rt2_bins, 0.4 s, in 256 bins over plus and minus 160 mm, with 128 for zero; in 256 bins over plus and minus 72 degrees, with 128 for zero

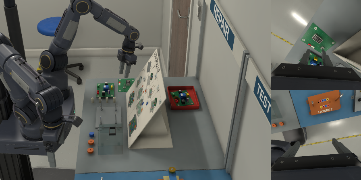R 251 -497 1066, 0 0 -100, 0 -100 0, 110. L 405 280 921, -17 -17 -97, 65 -76 2, 39. Base. Camera 596 -1493 2002, -6 83 -55, 100 7 0

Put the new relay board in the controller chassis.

0 128 128 128 128 128 128 0 73 83 122 141 114 81 165 128 128 128
